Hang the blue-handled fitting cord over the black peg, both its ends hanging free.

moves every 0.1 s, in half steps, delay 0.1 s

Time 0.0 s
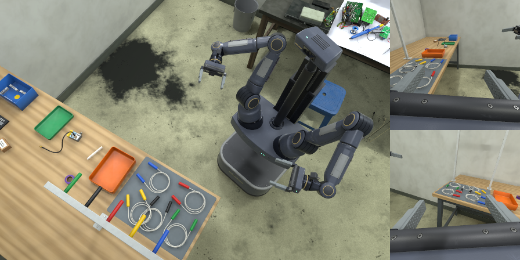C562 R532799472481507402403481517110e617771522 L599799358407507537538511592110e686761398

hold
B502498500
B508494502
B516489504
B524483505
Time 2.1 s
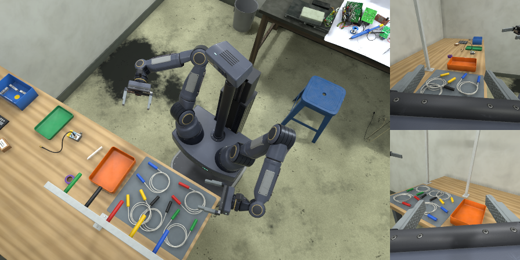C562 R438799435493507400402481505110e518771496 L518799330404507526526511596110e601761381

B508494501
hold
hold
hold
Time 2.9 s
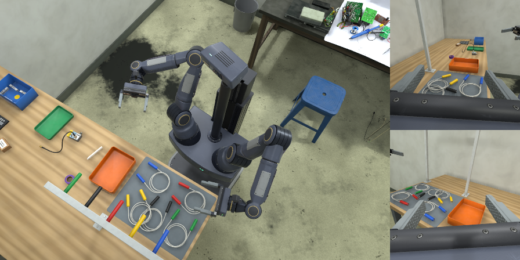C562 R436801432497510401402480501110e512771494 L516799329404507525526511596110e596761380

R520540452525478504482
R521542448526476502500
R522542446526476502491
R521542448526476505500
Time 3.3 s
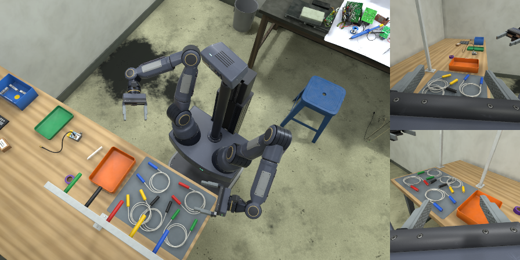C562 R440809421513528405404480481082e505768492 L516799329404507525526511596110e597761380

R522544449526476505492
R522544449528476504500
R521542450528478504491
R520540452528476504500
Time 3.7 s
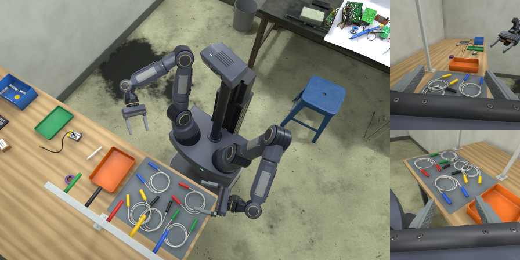C562 R444819410528547417410483460065e496765489 L516799329404507525526511596110e597761380

R521542450528476504492
R520542452526476505500
R520540452526476505493
R517536455525478504500
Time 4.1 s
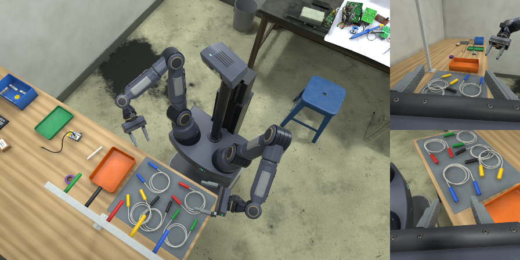C562 R448828399540564435420491441049e484763482 L516799329404507525526511596110e597761380

R516534459522480502497
R512526471516486502500
R509516482510490503500
R506506492
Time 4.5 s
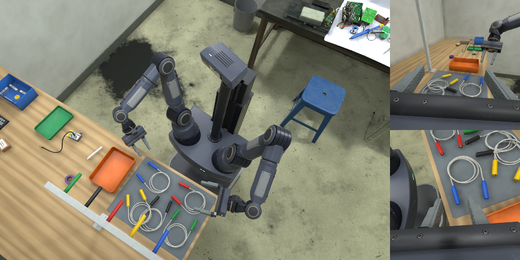C562 R451835391547573451428499430045e472762474 L515799329404507525526511596110e597761380

hold
R502500501500500500500
hold
R501502498500500500497
R508516493
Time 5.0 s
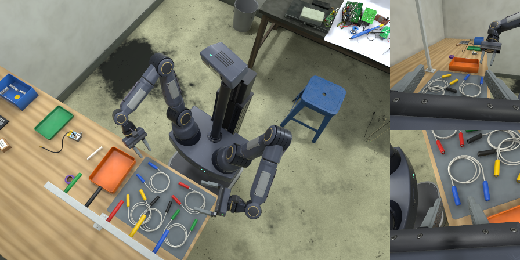C562 R452836390547574452429500429045e471762472 L516799329404507525526511596110e597761380

R515534487500500500493
R522548479
R525556474
R523554477
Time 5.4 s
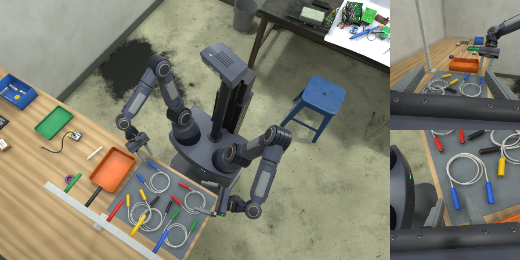C562 R455844386547574453429500429038e468762469 L516799329404507525526511596110e597761380

R518546484
R514540488
R510532490500500500497
R509528495
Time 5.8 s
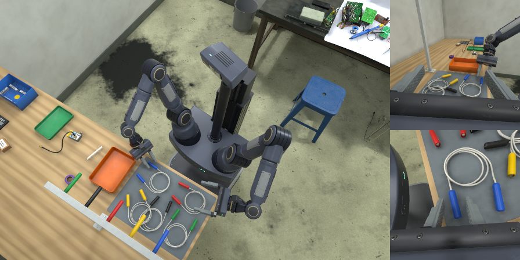C562 R459854382547574453429500429038e463763463 L515799329404507525526511596110e597761380

R508526496
R504514498
hold
hold
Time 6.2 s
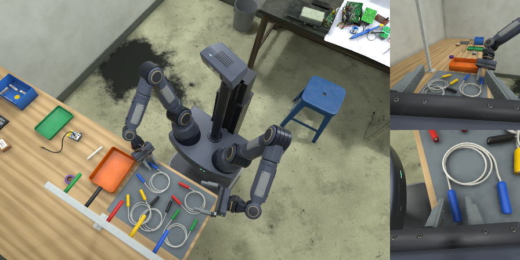C562 R460859381547574453429500429035e460763460 L515799329404507525526511596110e597761380

R502498501500500500465
hold
hold
hold
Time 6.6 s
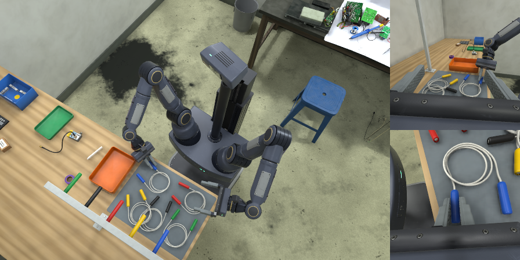C562 R460859381548574453429500429014e460763460 L516799329404507525526511596110e597761380

R499496502
R498480499500502500500
R499458494
R500438487497504500500
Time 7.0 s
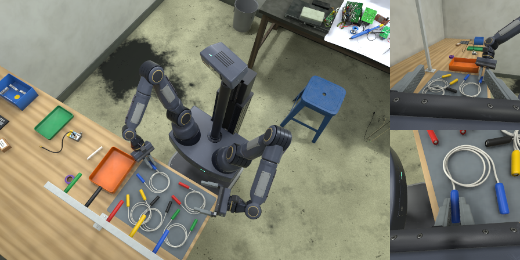C562 R459856381547574453429500430014e461763461 L515799329404507525526511596110e597761380

R496424479497506500500
R493418469496506499500
R491418463492508497500
R491426463492510497500
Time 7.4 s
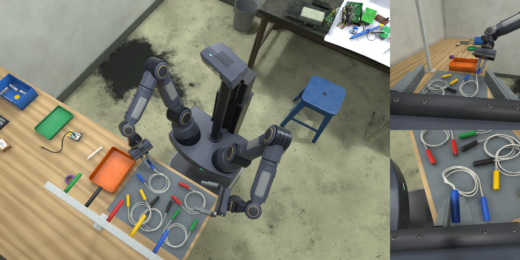C562 R458840375545573449426499433014e465762466 L516799329404507525526511596110e597761380

R493438467494510495500
R496454476495506496500
R497470485496504499500
R499484492
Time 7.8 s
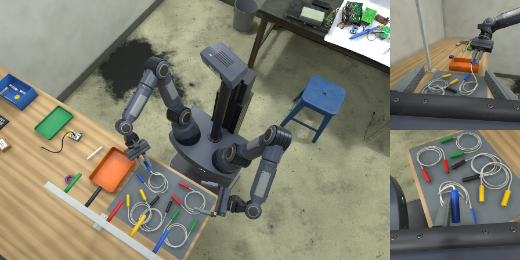C562 R457828369544570443422498437014e466762467 L516799329404507525526511596110e597761380

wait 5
R500498503
hold
R500498503
hold
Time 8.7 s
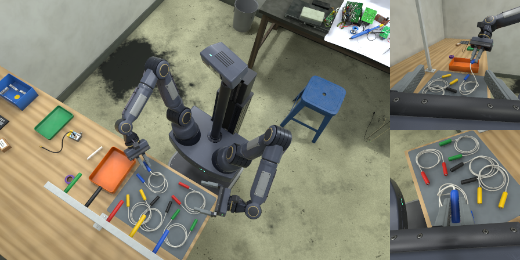C562 R456827368543570443422497438014e466762467 L516799329404507525526511596110e597761380

hold
R502496501 L502496501
R502492501e500492500 L502492501e500492500
R500484503e500484500 L500484503e500484500
R500476503e498474499 L500476503e500474500
R502468501e498468499 L502468501e500468500
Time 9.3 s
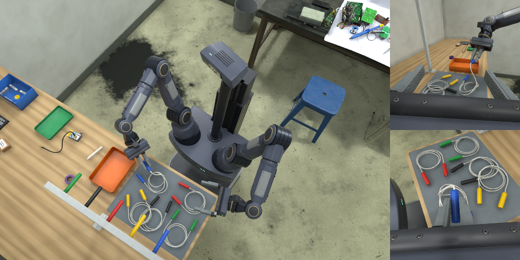C562 R456825368543570443422497438014e466760467 L516798329404507525526511596110e597760380

R500460500e500462500 L502460501e500462500
R500452500e502460501 L502454501e500460503
R500446503e503460502 L500446503e501460506
R500452503e502460501 L500452503e500460503
